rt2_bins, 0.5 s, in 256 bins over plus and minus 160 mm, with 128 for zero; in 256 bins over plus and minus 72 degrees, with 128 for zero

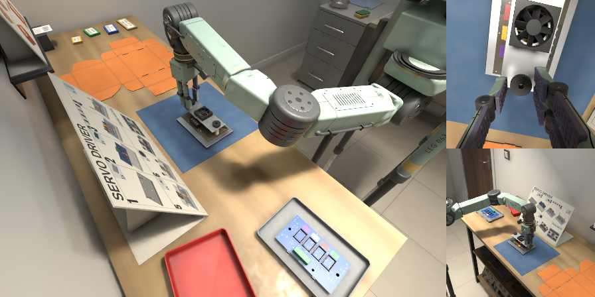R 598 -436 83, 0 0 -100, 97 26 1, 33. Base. Camera 870 101 564, -38 -50 -78, -80 60 1

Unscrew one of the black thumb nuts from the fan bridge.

0 128 128 128 128 128 159 210 128 128 128
